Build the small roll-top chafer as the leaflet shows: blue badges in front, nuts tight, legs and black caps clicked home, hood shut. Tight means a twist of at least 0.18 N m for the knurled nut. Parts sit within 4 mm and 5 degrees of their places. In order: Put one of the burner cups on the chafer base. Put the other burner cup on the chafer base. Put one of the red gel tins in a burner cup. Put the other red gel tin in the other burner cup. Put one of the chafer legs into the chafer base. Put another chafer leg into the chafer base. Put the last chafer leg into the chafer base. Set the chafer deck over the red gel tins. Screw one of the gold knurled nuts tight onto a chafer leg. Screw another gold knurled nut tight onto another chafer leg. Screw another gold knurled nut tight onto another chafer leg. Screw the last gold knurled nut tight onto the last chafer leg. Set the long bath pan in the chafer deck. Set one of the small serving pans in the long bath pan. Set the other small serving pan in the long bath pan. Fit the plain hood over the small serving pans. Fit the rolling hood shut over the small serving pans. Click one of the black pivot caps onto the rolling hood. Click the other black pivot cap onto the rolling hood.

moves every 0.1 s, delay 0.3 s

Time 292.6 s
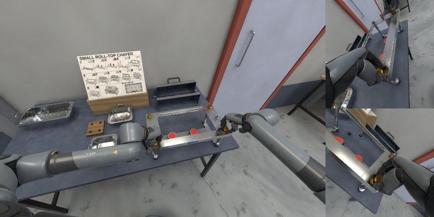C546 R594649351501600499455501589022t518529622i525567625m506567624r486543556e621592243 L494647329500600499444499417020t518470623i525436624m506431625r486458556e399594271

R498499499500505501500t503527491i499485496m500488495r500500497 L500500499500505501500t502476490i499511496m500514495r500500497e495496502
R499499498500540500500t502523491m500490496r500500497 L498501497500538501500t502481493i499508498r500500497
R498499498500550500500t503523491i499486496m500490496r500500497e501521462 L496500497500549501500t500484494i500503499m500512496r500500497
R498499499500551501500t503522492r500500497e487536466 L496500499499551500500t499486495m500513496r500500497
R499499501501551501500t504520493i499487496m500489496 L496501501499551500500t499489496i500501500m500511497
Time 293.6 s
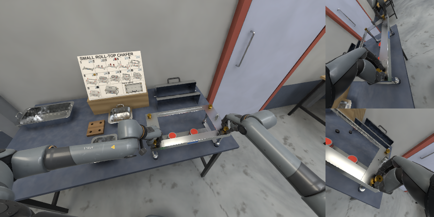C545 R594649351500600499500501600016t516532622i525566624m506564624r487541558e610606239 L494647328499600500413499452011t519465622i525442623m506433625r487459558e395579279

R501500502500541499500t501509497i499493498r500501499 L499501505499541500500t496497499i500499500
R501500502500528499500r500501499 L500501505499528500500t497493498i500501499m500505498
Rt502512497 L501501504500511500500t497493498
R501500501t502515496i499492498m500495498 Lt497492497i500502499m500506498
R501500501500500500500t503514496 Lt497489496i500504499m500508497
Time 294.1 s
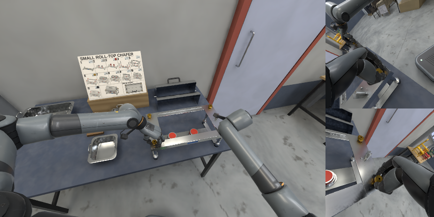C546 R593649351500600501571500571017t517531623i525566624m506563624r487542557e595615246 L494647328500600500403500525015t519468623i525438624m506433624r487458557e402571291

Lt497487496i500504499m500509497r500499500
Rt502513496i499492498 Li500504499
R501500501500486500500t501506498i500497499m500498499e514495493 L502501504500487500500t499494499i500501500m500504499
R502500501500468500500t499500500i500501500m500501500 L502501504500469500500t500501500i500499500m500499500r500501500
R501500500500459500500t500499500 L503501503500460500500t500502500i500498500m500499500e483511477
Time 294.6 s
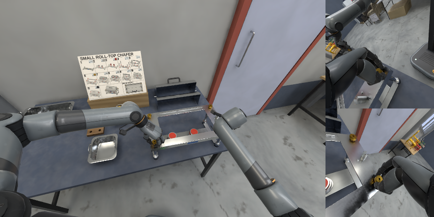C545 R593649351500600501574500568017t517531623i525565624m506563624r486543556e594616247 L494647328500600500404500529013t519467622i525440623m506433624r486457557e403571291

R501500500500457500500t499499500i500502500m500502500 L504501502501458500500i500498500m500499500e486525472
R500500501500457500500t500499500m500502500 L503501500501458499500e491532471
R499500500500455500500 L503500499501456499500
R499499499500451501500 L503500499501451500500m500501500
R500500499500449501500 L503499500501448500500
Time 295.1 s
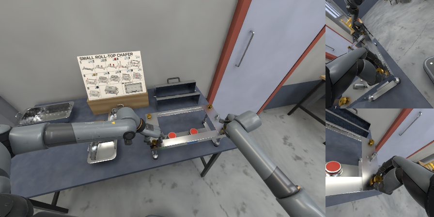C546 R594649351501600500527500596021t517529623i525568625m506564624r486543556e606609240 L493648329499600500403499476019t519470623i525438623m506432624r487458557e396575283

R501500500500450501500i500499500 L503499501502449500500
R501499500500450501500i500499500m500501501r500497511 L502499502502449500500t498503501i500497501m500501500r500502510e536544489
R500499500500448501500t500505499i500497499m500498500r500498510 L501500502501447500500t499494499i500500501m500505499r500502509
R498499499501463501500t501515496i499491498m500494498r500499505 L500500500501462500500t500483495i500506499m500510497r500500504
R499499499500505501500t502524492i499487496m500488495r500500498 L500500498501504501500t502474490i499512496m500514494r500500497e496497501
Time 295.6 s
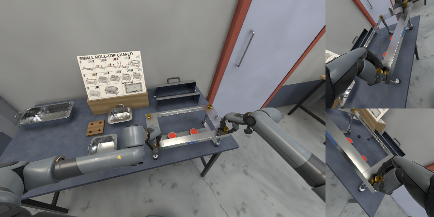C546 R594649351502600499433501574023t517528623i526569625m506566624r486542557e619591249 L494647329500600500469500405019t519469623i525437623m506431625r487458557e406603268

R500499499499539501500t503526490i499487496m500489495r500500497e509507469 L499500497500539501500t502480492i499508497m500512495r500500497
R498498499500550500500i499486496m500489496r500500497e501520463 L497500497499550501500t501484494i500504499m500512496r500500497
R498499500500551500500t503523491r500500497e492527467 L497500499499551500500t500485495m500512496r500500497
R499499501501551501500t503521492i499487497 L498501500499550500500t500487496i500504499
R499499501501551501500t503518494i499489497m500491496r500500497e477531484 L498501501499550500500t499490497i500502500m500509498r500499497
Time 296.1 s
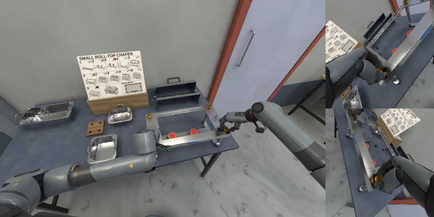C546 R594649350501600499431501572016t517533622i525567624m506565624r487540562e618594246 L494648329500600500471500404012t518465622i525440623m506432624r487460562e402599269

R499499501501548500500t503515495i499491497m500492497 L497501502499547499500t499491497i500501500m500508498
R500499502501545499500t502513496i499492498m500494498r500501498 L497501503499543499500t499492497i500499500m500506498
R501500502500543500500t501507498i500496499m500497499 L498501504499541500500t499495499m500503499e511473528
R501500502500542500500t499501500i500499500m500499500r500500501 L498501505499541501500t500499500i500501500m500501500r500501501e517488525
R501500502500540499500t499500500i500501500m500501500 L500501504499540500500t499501500i500501500m500499500e520496523
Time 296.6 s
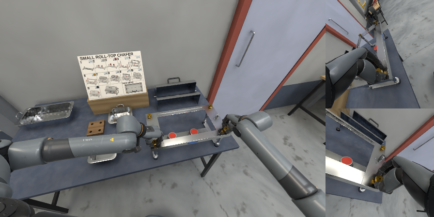C546 R593649351500600500517501599017t517532623i525566624m506565624r487540558e606610239 L494647329499600500406500466013t519467623i525441623m506433625r487459557e396574282

R501500502500513499500t499500500i500501500m500502500 L501501503499513500500t499501500i500499500m500498500e507499508
R500500501500478499500t500500499i500502500m500503500 L501501502500479500500t498502500m500497500
R501499499500460499500m500502500 L502500500500462500500i500499500e484510478
R501500498500456500500i500499500m500500499 L503500499500458500500m500498500
R500500500500456501500i500499500m500499500 L504500500501458499500t500501499i500500499e491532471
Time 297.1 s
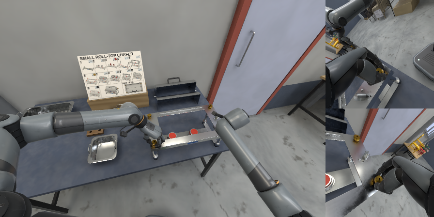C546 R593649351500600500562500579022t516528623i525568625m506566624r487541559e599614242 L494647328500600500401500513018t520469623i525438624m506432624r487460558e399570287

R499500501501454501500 L504500500501455499500m500501500
R499499500501450500500 L503500499501451500500m500502500
R501499499500449500500 L503499500501450500500t500499500m500503500
R502499500500449501500 L503499501502449500500t500501501i500498501m500502500r500500503
R501499500500449501500t500501501m500501500r500500508 L502499501502448500500t498499501i500499502m500500501r500500508e537544490
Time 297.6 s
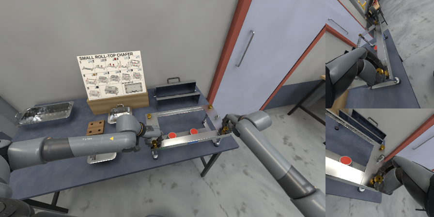C546 R594649350501600499483501599022t516529623i525568625m506566624r487541559e616600239 L494647329499600499423499436021t518471622i525437623m506430624r487460558e397589273

R499499500501447501500t501506499i499494499m500496499r500500507 L501500501501447500500t499498500i500498501m500503499
R498498500501465502500t502517495i499488497m500491497r500500502 L501500500501467501500t500487497i500504499m500508497r500500502
R499498499500509502500t503525490i499484495m500486495r500500497 L500500498500510501500t502479492i499509497m500512495r500500497
R499498498500542500500t503523491i499487496m500489496e509509466 L499500497500541501500r500500497e463468504
R498498498500552500500i499487496r500500497e500521461 L497500497500551500500t501482493i499507498m500513496r500500497
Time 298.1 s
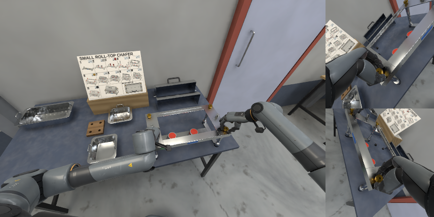C546 R594649350501600500410501544019t517531623i525567625m506566624r487540565e616590255 L494647329501600500507500400020t517470623i525436624m506431625r487460565e414610267

R498499500501552501500t503520493r500500497e490528468 L496500499499552500500t500485495i500504499r500500497
R498499501501552500500t504518494i499488497m500490496 L497500500499552500500t499486495
R499498501501551500500t503515495i499490497m500492497r500501497 L497501501499551500500t499487496i500502500m500511497r500500497
R500499502501547500500t503513496i499491498m500493498 L497501503499547500500t498489497i500499500m500509497
R500499502501544500500t502512497i499492498m500494498 L496500504499543500500t498491498m500507498r500499498
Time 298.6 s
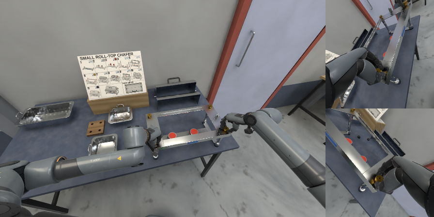C546 R594649350500600499467501594016t516533622i525566624m506565624r487540560e615601240 L495648329499600500435500424011t519465622i524443622m506433624r487460560e396588274

R500499502501542500500t501506498i500496499m500497499 L497501505499541500500t499495499m500503499r500499500e511475526
R501500503500542499500t500501500i500500499m500501500r500499501 L498501506499541500500t500500499i500501500m500501500r500500501e517491523
R501500502499536499500t500500499i500501500 L500501505499536500500t499501499i500501500m500499500e518499520
R500500502500505499500t500500499i500502500m500503500 L501501504500506500500t498501500i500499500m500499500r500501501e504498505
R500500502500473499500t500500499i500502500 L502500503500474500500t498502500i500498500m500498500e489499489
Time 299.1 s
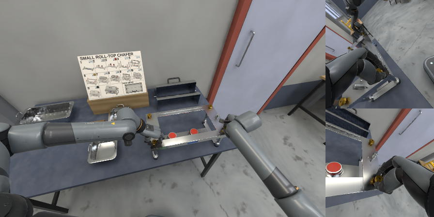C545 R593649351499600500543500590017t516531623i525566625m506564624r487541558e602612241 L494648329499600500400499492012t520466623i525442622m506433624r487459558e397572286

R501499499500459500500i500501500 L502500502500461500500m500498500e484513477
R501499499500457500500i500499500 L503500501500458499500m500498500
R500500501501456500500t500501500 L503500500501457499500m500499500
R499500501500453501500t500499500i500499500r500500502 L504500500501455500500m500501500
R500499500500449501500 L503500501501451500500m500502500
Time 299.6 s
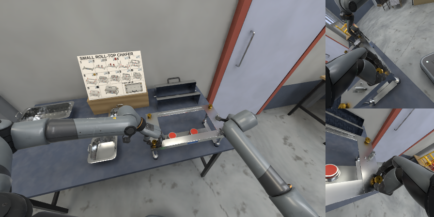C545 R594649351500600500531500595023t516529622i526569624m506567624r487540559e606609240 L493647329499600499402499479018t519470622i525439623m506431624r487460559e395575282

R501499499500448501500r500500501e520470517 L503499501502448500500m500502500
R502499499501448501500t501497501r500500505 L503499500502448500500t498502501i500495502r500500505
R501499500501447501500t501501501m500497500r500500506 L502499501501447500500r500500507
R499498501501447501500m500501500 L501500501501447500500t499491498i500501500m500506498r500500505
R498498500500478501500t500500501m500500501 L500501499501479501500t501479494i499510497m500512496r500499499
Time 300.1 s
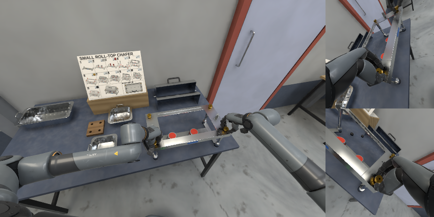C546 R594649350501600499443502582023t516528622i525569625m506567624r487540560e618594246 L494647329500600500458500409018t519470622i525439623m506431625r487460559e403600269

R499499499500522501500t501510497i499494498m500495498r500500499 L500501498500523502500t502475491i499512496m500514495r500500497e480483503
R499499497500547500500t502522493i499488497m500488496r500500497e507512462 L498500497499547501500t502480492m500513495r500500497
R497498498500552500500t503527490i499485496m500486495e496524463 L496501497499552500500t501481493i500504499r500500497
R498498501501552501500t503523491i499485496m500486494r500500497e487530470 L497501500499552500500t500485495i500503499m500511496
R499499502502553501500r500500497 L497501501499552500500t499488496i500502500m500510497r500500497
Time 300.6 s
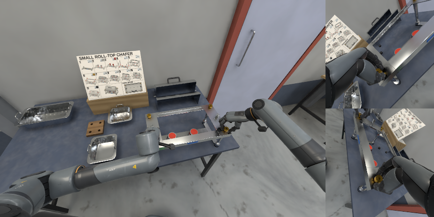C546 R594650350501600499423501564018t517532622i525567624m506566624r487540565e617594247 L494648329500600500483500401012t518466622i525442622m506433624r487460563e405602268

R500499502501550500500t504519493i499488496m500488495 L497501501499550500500t498491497i500500501m500508498r500499497
R500498502501546500500t504517494i499489497m500490496r500500497 L497502503499546500500t498493498i500499501m500507499
R501499503501543500500t503513496i499491498m500491497 L497502505499542500500t498496499i500498501m500505499r500499498
R501499503500542500500t502512496i499492498m500493497r500501497 L497502505499541500500t497497499i500497500m500504499r500499499
R501499502500542499500t501511497m500494498 L498502505499542500500t496498499m500503499r500499499
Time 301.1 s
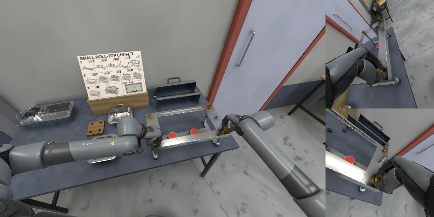C545 R594649351500600499509501600016t517533622i525566624m506565624r487540561e607609239 L494647329499600500409499459013t519467622i525442624m506433624r487459558e396576281

R501500502500535499500t500509497i500494498m500496498 L500501504499536500500r500499500
R501499502500519499500r500501499 L501500503499520500500t497495499i500501500m500504499r500500501
Rm500497499 Lt498490497i500504499m500506498
Rt502513497m500496499r500501499 L502500501t499487496i500506498m500507497
Rt502515495i500494498m500495498 Lm500507498r500499499
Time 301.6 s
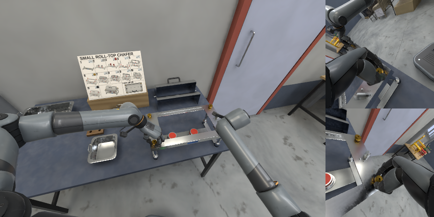C546 R593649351499600500573500569017t517530623i525565624m506563624r487541557e593616246 L494647329500600500404500528017t518469623i525438624m506433624r486458557e403570291

L501500500i500505499
Rt502516495i499492498m500494498
L501500501
hold
L501500500
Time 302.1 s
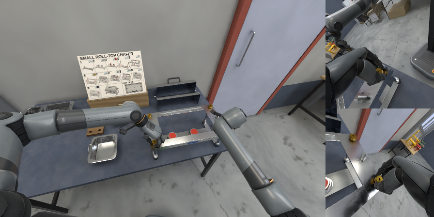C546 R593649351500600500574500567017t517531623i525565624m506563624r486543556e592616246 L493647329500600500404500529015t518468623i525439624m506434624r486457557e403570291

hold
hold
hold
R501500500500481500500t501513496i500494498m500495498 L502501501500482500500t499491497m500506498
R501500500500462500500t500505499i500498499m500498499 L502501501501463500500t500496499i500501499m500502499
R501500500500456500500t500499500i500501500m500501500 L503500501501457500500t500501500i500499500m500499500e482512475
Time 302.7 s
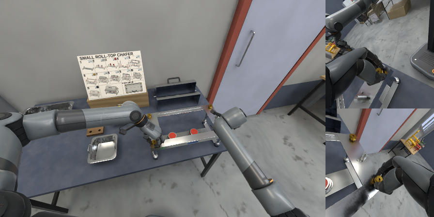C546 R593649351500600500574500567017t517530623i525565624m506563624r486543556e592616246 L493647328500600500404500530015t517468623i525439624m506433624r486457557e402570291

R500500500501456500500i500501500m500501500 L503501501500458499500i500499500m500499500
R500500500501456500500t499498500i500501500m500502500 L503501500501458499500t500502500i500498500m500498500
R499500500500452501500i500501500 L504500499501454500500i500498500m500498500
R499499500500448501500 L504499500501449499500i500498500
R500499499501446501500 L503499500502446499500
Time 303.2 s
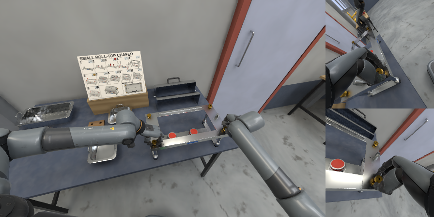C546 R593649351501600500515500599020t517529623i525567624m506564624r486543556e604611239 L494648329499600499407499463019t517470623i525438624m506432624r486457557e396575282

R501499499501446501500i500499500m500501500r500498507 L502499500502447500500t500501501i500499501m500501500r500503509
R500499500500446501500i500501500m500499500r500498510 L502499501501447501500t500499501i500500501m500505500r500503510
R499499500500448501500t501509498i500496499m500495498r500499507 L501500501501449501500t500500501i500499500m500501500e547539499
R498499501501482502500t502519495i499491498m500490497r500500501 L501500500501482501500t501492498i500503499m500504499r500500501
R499499500500526501500t503527490i499486496m500486494r500500497 L500501498500526501500t501484495i499507498m500508497r500500497
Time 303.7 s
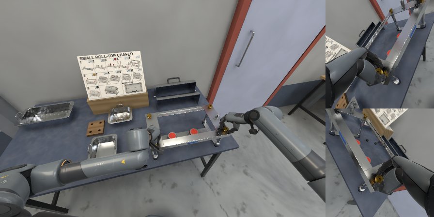C546 R594650350502600499426502568023t517528623i525568625m506567624r487541560e617595246 L494647329501600500478500402023t517472623i525435625m506430625r487459562e403600269

R498498497500547500500m500489496e508512462 L498500496499547500500t501482494i499509498m500510497
R497499498501551500500t502523491r500500497 L497499497500551500500t501487496i500506498m500508497r500500497
R497499501501551501500t503519493i499489497m500490496r500500497 L497500499500551500500t500489497m500510497r500500497
R498499501501551501500t504517494i499490497m500490496e483527480 L497500500499551500500t499491497i500502499
R498499501502549501500t504515495i499492498m500492497r500501497 L497500502499549500500t497493498i500500501m500508498r500500497
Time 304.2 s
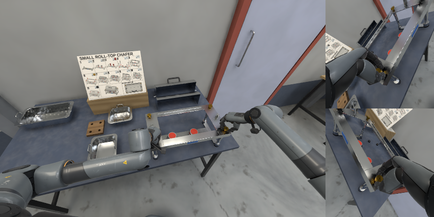C546 R594649351501600499438502579016t516533622i525566624m506564624r487541562e618594248 L495647329500600500463500407013t518465622i525440623m506432625r487460563e405601269

R499499502502546500500t503513496i499493498m500493497 L496500503499544500500t497497499i500497501m500504499
R499499502501542500500t502511497i500494499m500494498 L496500504499541500500t497500499i500496501m500501499r500500498
R499500502500541500500t500505499i500497499m500498499r500500501 L497500506499540500500t499500500i500499500m500501500r500500501
R500500503500542500500t499500500i500500499m500501500r500499502 L498500506499541500500t500499500i500502499m500501500
R500500502500531499500t500499500i500501500r500499501 L499500504499531500500t499500500i500502499m500499500
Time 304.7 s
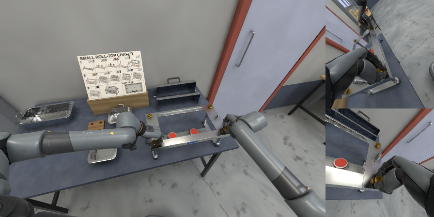C545 R593649351500600500532500595017t517532623i525566624m506564624r487542558e605610240 L494648328499600500402499480013t520466623i525440623m506433624r487460559e396573284

R500500502500498499500i500502500m500502500 L500500503500499500500t498501500i500501499m500498500
R500499501501469500500t501500499m500502500e524489485 L501500502500470500500t498502500i500499500m500497500e487503485
R500499499501459500500 L503500501500460499500e484517475
R500499499501458500500i500498500 L503500500500459499500i500501499
R500499501500456500500 L503500499500457500500t499500499
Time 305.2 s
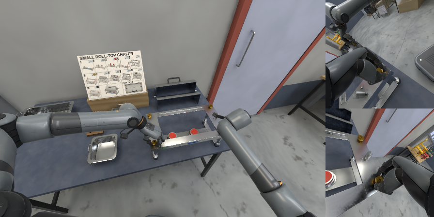C546 R593649351500600500549500587022t516528623i525568624m506566624r487541559e601613242 L494647329499600500400499499018t521468623i525438623m506431624r487460560e398570287

R500500501500452500500 L503500499501454500500i500501499m500502500
R500499500501449501500 L503499500502450499500m500503500
R501499499501449501500 L503499501502449500500t500499500
R502499500500450501500t500497501r500500507 L503500501501449500500t498503501i501494502m500499500r500500507
R501499501500449501500t501499501i500501500r500500508 L502500501501449500500t498501501i500495502m500501500r500500506e540543493
